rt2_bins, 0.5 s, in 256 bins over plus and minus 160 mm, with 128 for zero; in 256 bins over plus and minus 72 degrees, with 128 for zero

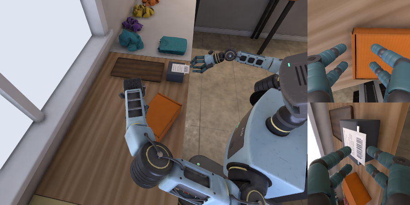R 456 -416 105, 78 31 -55, -51 -20 -84, 25, tips 19 -20 131, 19 21 131, -19 20 131, -19 -20 131. L 536 87 144, 0 0 -100, -5 -100 0, 40, tips 19 28 131, 19 -28 131, -19 -28 131, -19 28 131. Base. Camera 254 394 846, 30 -49 -82, -86 -52 -1

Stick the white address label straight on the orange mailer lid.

0 140 132 119 129 124 128 236 128 134 128 128 124 128 128 122 128 128 134 128 128 128 128 128 128 128 174 128 128 129 128 128 128 128 129 128 128 128 128 128 128 128
